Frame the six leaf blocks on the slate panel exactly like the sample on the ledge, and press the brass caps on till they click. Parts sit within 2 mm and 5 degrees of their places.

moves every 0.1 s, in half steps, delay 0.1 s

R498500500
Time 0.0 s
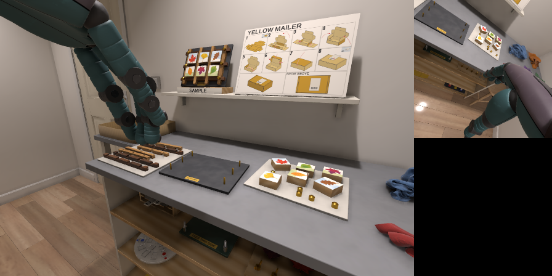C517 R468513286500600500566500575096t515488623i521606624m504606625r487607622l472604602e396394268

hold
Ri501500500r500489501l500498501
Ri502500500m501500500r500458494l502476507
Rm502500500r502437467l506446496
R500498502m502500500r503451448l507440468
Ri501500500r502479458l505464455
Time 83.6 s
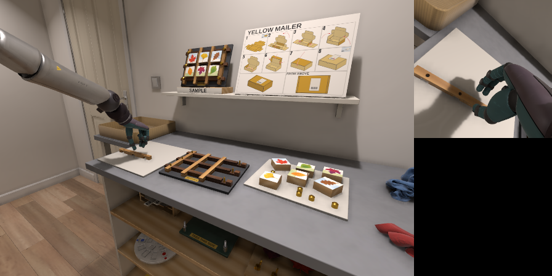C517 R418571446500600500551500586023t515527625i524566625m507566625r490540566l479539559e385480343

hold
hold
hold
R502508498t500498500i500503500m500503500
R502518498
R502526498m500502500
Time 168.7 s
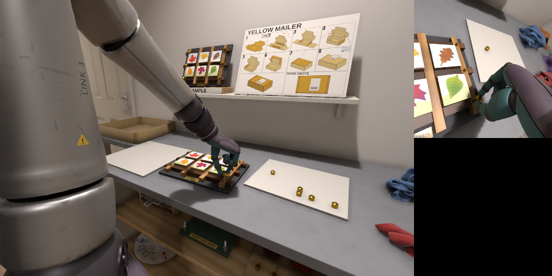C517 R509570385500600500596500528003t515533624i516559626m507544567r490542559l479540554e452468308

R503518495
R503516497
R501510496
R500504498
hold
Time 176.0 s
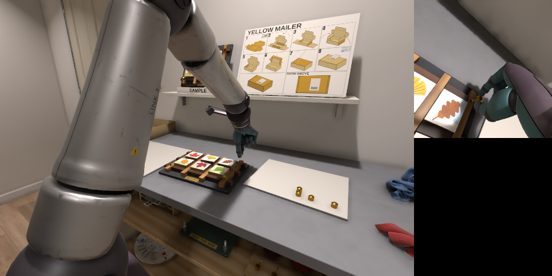C517 R527569417500600500548500587003t515533624i516558626m507545563r490542556l478541551e478476323

R500500498
hold
hold
R500506500
R500514500
R500518500
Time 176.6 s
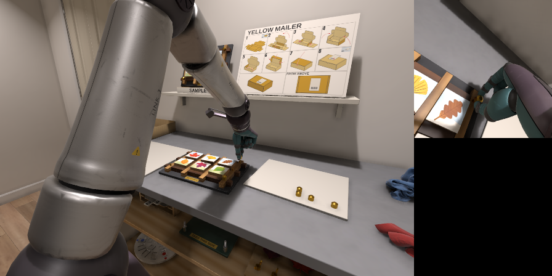C517 R527570418500600500548500588003t515533624i516558626m507545563r490542556l478541551e479476324

R500516498
hold
R500504498
hold
hold
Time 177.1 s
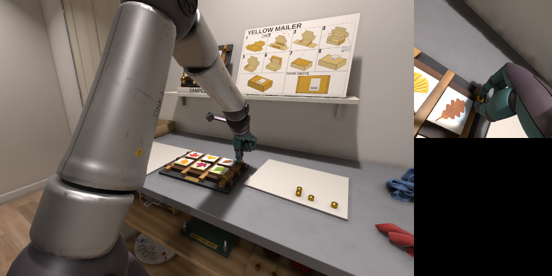C517 R527574418500600500548500587003t515533624i516558626m507545563r490542556l478541551e479477325

Rt501506498i501494498
Rt500499500i500500501
Rt500498500i500502500
Rt500496500i500504499
Rt500495500i499508499m500500502r500499502l500499501
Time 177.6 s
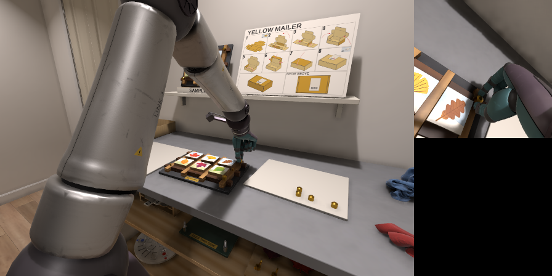C517 R527574418500600500548500587006t515531624i516559627m507545563r490542556l478541551e479477325

Rm500497504r500499504l501497503
Rt500499500i499503500m500499507l501498505
Rt500501500m500500504r500499506l500499503
R501488496m500500503l500500502
R504468493m500500502r500499504l500500502
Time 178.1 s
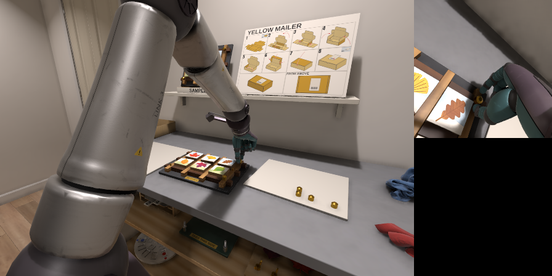C517 R527574418500600500548500587012t515527624i515566626m507543569r490541561l479539555e479477325

R518456475500508500500
R540460447500520500500m499500502l501500502
R560476423500532500500m499500502r500500501
R571488407500536500500m500500502l500500502
R575498402500538500500m500500502
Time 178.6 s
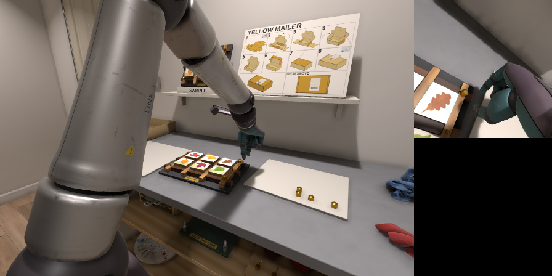C517 R533567411500600500557500582011t515528624i515566626m506543572r490540566l479539558e477474320

R577500400500540500500m500501502
R577502402500540500500
R574502404500540500500
R575502402500538500500
R575500402500538500500
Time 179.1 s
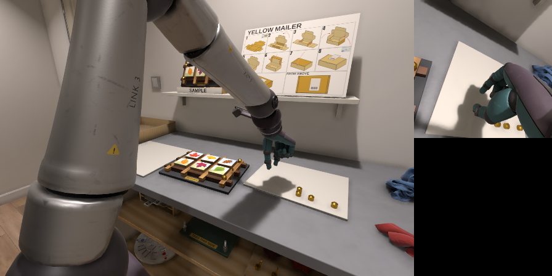C517 R550567389500600501579500561012t515528624i515566626m506543574r490540566l478539559e474472316

R577502402498538500500
R574508406498538500500
R560520423498532500500
R537536453
R515540479500508498500
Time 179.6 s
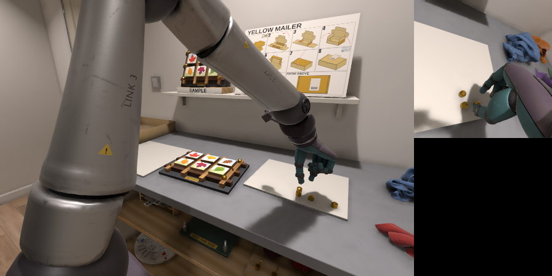C517 R567569368499600500594500535012t515528624i515566626m506543574r490540566l478539559e476473316

R504526493
hold
R498500498500500500500
hold
hold
R498508498t500498500i500502500
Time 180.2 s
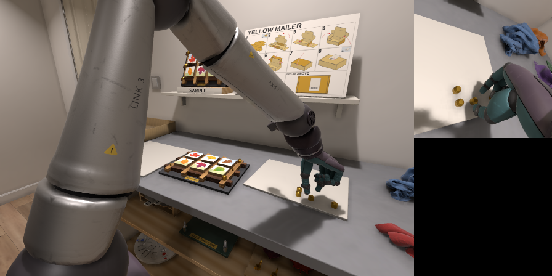C517 R569574365500600500595500532012t515528624i515566626m506543574r490540566l478539559e478474319

R499518496
R499526496
R498526498
R498520498
hold
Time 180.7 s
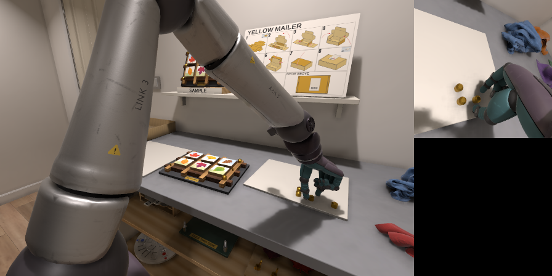C517 R569578365500600500595500532015t515526624i515568626m506544574r490540566l478539559e480475320

hold
hold
Rt500506500i500494500
hold
Rt500505500i500493500
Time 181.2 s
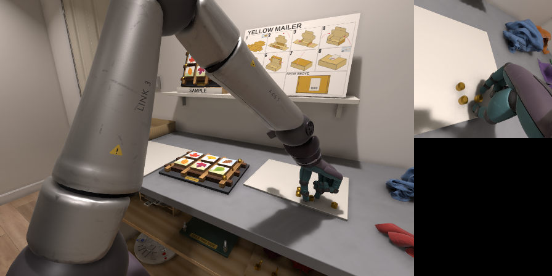C517 R569579365500600500595500532011t515529624i515565626m506544574r490540566l478539559e480475321

Rt500504500i501493500
Rt500504500i501493500
Rt500504500i501492499
Rt501503499i501494498
Rt501508497i502491496m500500498r500500498l500501499
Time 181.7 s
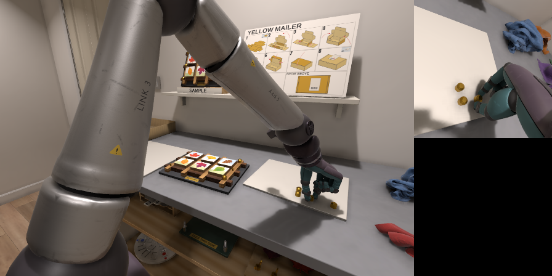C517 R569579365500600500595500532004t515532625i516559627m506544574r490540566l478539559e480475321

Rt501513496i502488496m500500497r500500497l501500497
Rt501513496i502488496m500500497l501501497
R500490500m500500497r500500497
R500472500m500500497r500500497l501500498
R491450504500496500500m500500497l500500498
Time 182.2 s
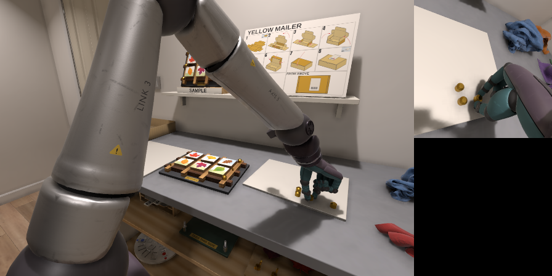C517 R569579365500600500595500532002t515533624i516558626m506544570r491540562l479540556e480475321

R472434516500488500500m500500497r500500497l500500498
R448436534500478500500
R425454553500470500500m500500497r499501497l500501498
R411476562500462500500
R403490569500460500500m500500497l500501498
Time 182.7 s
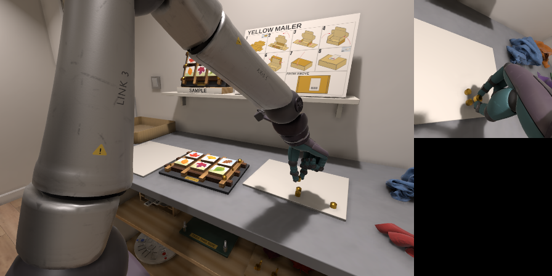C517 R559567372500600500589500545002t515533624i516558626m506544566r490540558l479540553e473471313

R403494569500458500500
R401494568500458502500m500501498r500501499l500501499
R401492568500458502500
R401492568502458500500
R401494568502458500500r500502499
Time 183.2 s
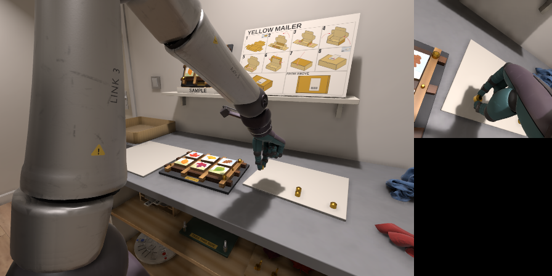C517 R536565388500600499570501572003t515533624i516558626m506545563r490541557l478542551e469469309

R403496567502460500500
R415504559500466502500
R442524539500476502500
R471534518
R491526504502496500500
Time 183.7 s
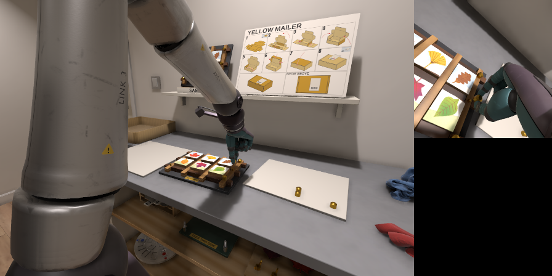C517 R518568401500600499549501587003t515533624i516558626m506545563r490543556l478542551e469470310

hold
hold
hold
R503504497
R503508495
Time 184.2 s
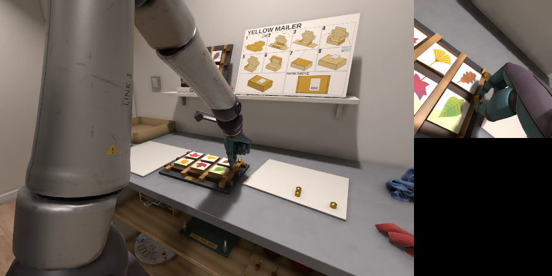C517 R518570402500600500548500588003t515533624i516558626m506545563r490543556l478542551e470470312

R503510495
R501510494
R501510496t502512496
R501510496
R500508498
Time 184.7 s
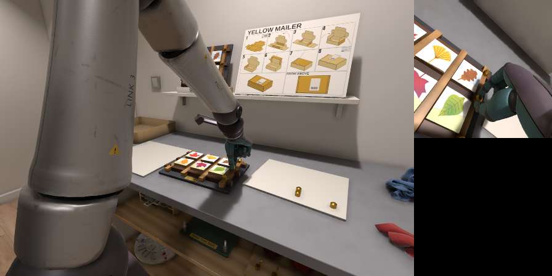C517 R518573401500600500548500588003t515533624i516558626m506545563r490543556l478542551e471471312

hold
hold
hold
Rt501508498i501491497
Rt500503499i500497499
Rt500499500i500501500
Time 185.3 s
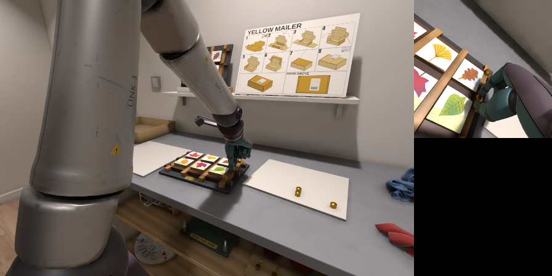C517 R518574401500600500548500588003t516533624i516558626m506545563r490543556l478542551e472471313

Rt500497500i500503500
Rt500495500i500505500
Rt499494500i499507499m500498503r500498503l501498502
Rt499498500i499505499m500498505r500497504l500499503
Ri499502500m500499508r500500505l500498505
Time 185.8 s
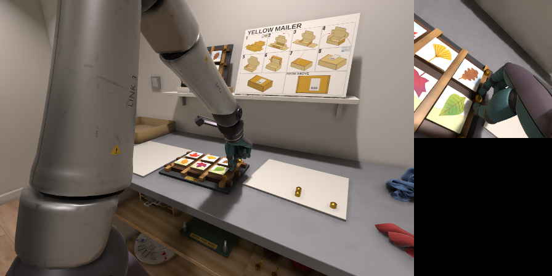C517 R518574401500600500548500588011t516528624i516564626m506544564r490542557l478541552e472471313

R500494498r500499503l500499504
R501476496i500499500m500500504r500500502l500500502
R506458493500504500500m500500502r500500502l501500502
R523458480500516500500m500500502r500500502
R542468468500530500500r500500502
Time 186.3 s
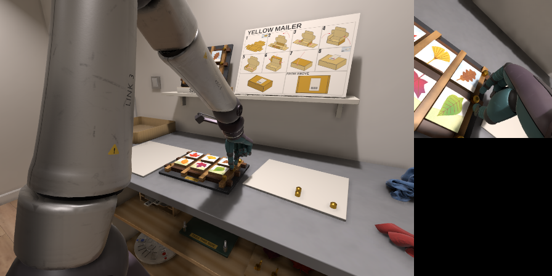C517 R519570401500600500549500587011t515528624i515566625m507543572r490541562l478540557e471470311

R554484459500540500500m500501502r500500502l500500502
R558494457500542500500r500500502
R559498456500542500500
R559500456500542498500r500499501
R559500456500542498500
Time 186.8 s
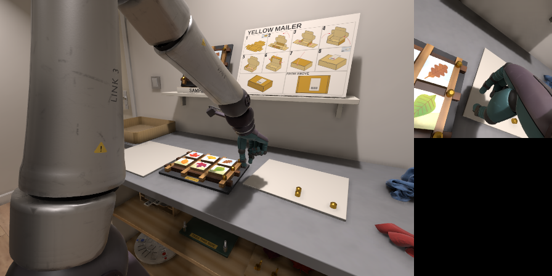C517 R530567393499600500571501570012t515528624i515566625m507544574r490541565l478539560e467469311

R559500456500542500500
R559500456500544500500
R559500456498544500500
R559502456498542500500
R558500457500542498500
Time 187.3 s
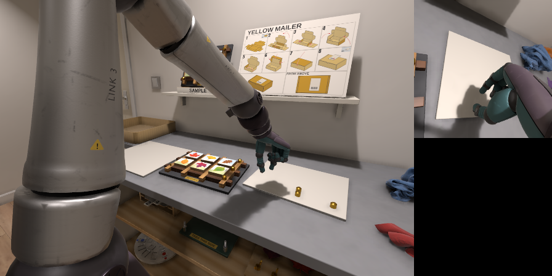C517 R543567383499600500590501543012t515528624i515566625m507544574r490540566l478540560e466470315

R559502456500542498500
R556500457500542498500
R559504456500542500500
R554510459500540500500
R539528470500528500500
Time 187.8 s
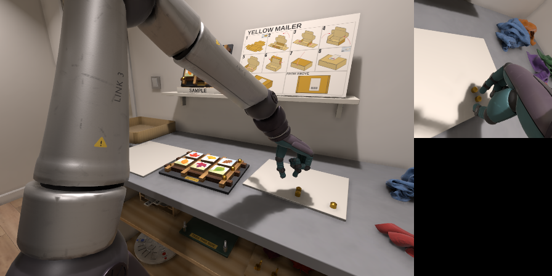C517 R557567374500600500599500511012t515528624i515566625m507544574r490540566l478540560e467473322

R520540482500516500500
R508534492
hold
R500504498
hold
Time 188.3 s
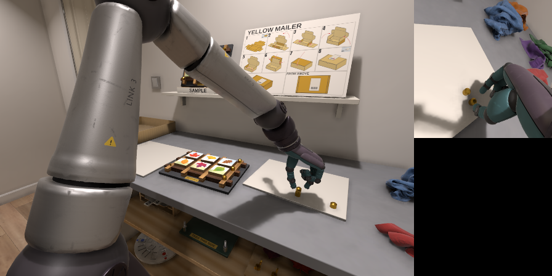C517 R562574370500600500600500497012t515528624i515566625m507544574r490540566l478540560e470476328

hold
hold
R496510499t500498500i500502500
R494520501
R494528501498500500500
R496526499
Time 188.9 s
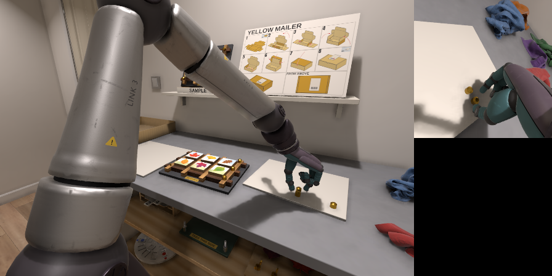C517 R562576371500600500600500497014t515526624i515567625m507544574r490540566l478540560e470476330

R498518498
R498508498
hold
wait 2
Rt500505500i500495500
hold
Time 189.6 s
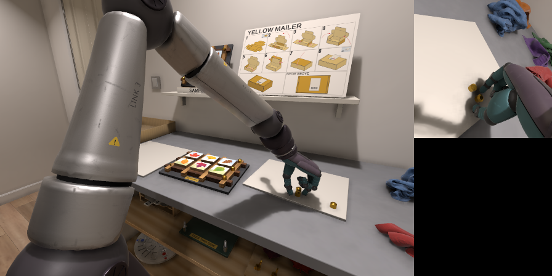C517 R561579371500600499600500497015t515526624i515567625m507544574r490540566l478540560e470478332

Rt500505500i500495500
Rt500504500i500495500
Rt500504500i501495500
Rt500504500i501494500
Rt500502499i500497499
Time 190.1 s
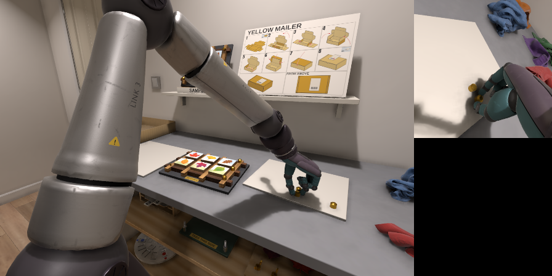C517 R561579371500600499600500497005t515532624i515560626m507544574r490540566l478540560e470478332

Rt501506498i501493498m500500498r500500499l500500499
Rt501511496i501490496m500500497r500500497l501500497
Rt501512496i502490496m500500497
R500486498t501512497i502489496m500500497r500500497l501500497
R500462498m500500497r500500497
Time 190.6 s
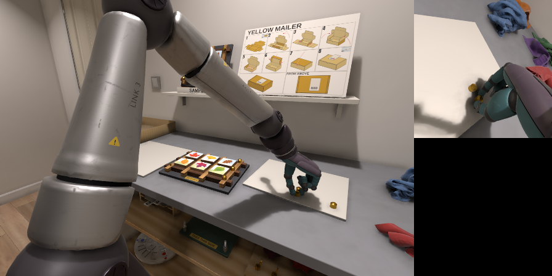C517 R561579371500600499600500497003t515534624i516559625m507544572r490540563l479540557e470478332

R482440506502494500500m500500497r500500497l500500498
R449434518500484500500m500500497r500500497l500500498
R415444533500474500500
R393468542500466500500m500500497r500501497l500501498
R381486548500462500500
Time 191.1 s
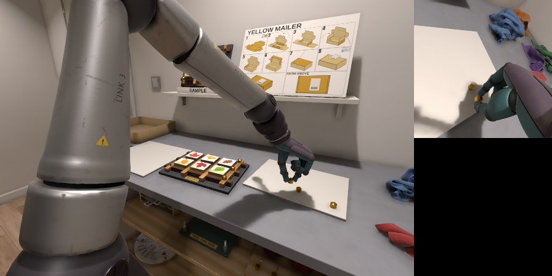C517 R554568374500600500600500506002t515534624i516559625m507544567r491540559l479540554e465473323

R377494549500462500500m500500497l500501498
R376494551500462500500t502511496r499501499
R374494550500462500500
R375496548500462502500
R375496548500462502500t502511497m500501499r500502499l500501499
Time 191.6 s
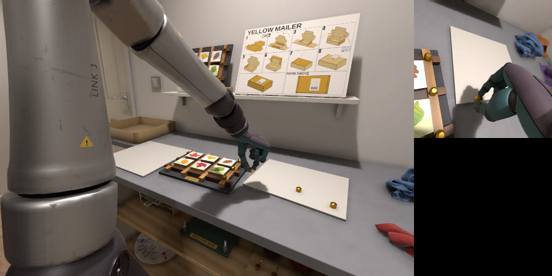C517 R526566385501600500594499535003t515534624i516559625m507544564r490541557l478541552e457469311

R377496549500460502500
R377494549500460500500
R377494549500460500500
R375496548502462500500
R374496550502462502500
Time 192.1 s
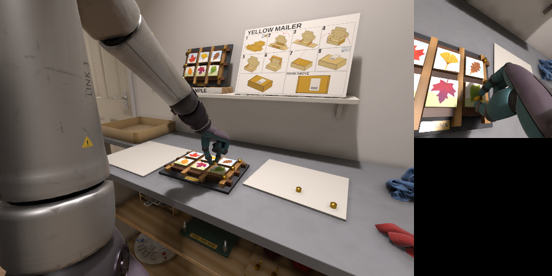C517 R498566397501600499579500561003t515534624i516558625m507545563r490543556l478542551e455468305

R376496551500462502500
R377494549500462502500
R377496549500460500500
R395508539502466500500
R431530526502478502500
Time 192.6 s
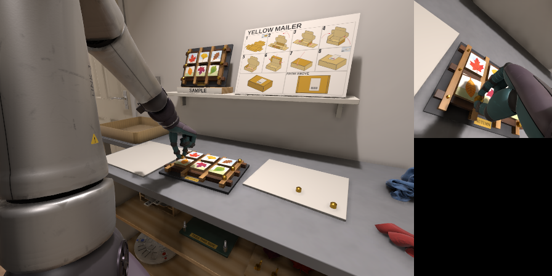C517 R469565408501600499557500582003t515534624i516558625m507545563r490543556l478542551e453468308

R467538511500490502500
R489526504
hold
hold
hold
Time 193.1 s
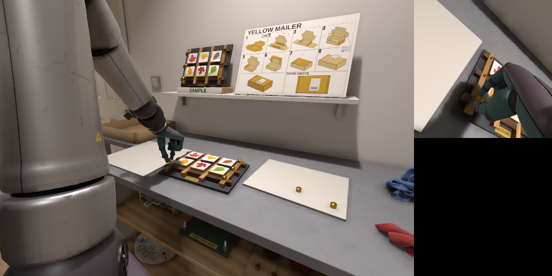C517 R460570412500600499548501587003t515534624i516558625m507545563r490543556l478542551e451470313

R503502497
R505506497
R505510497
R505510497
R502510498
R500510498
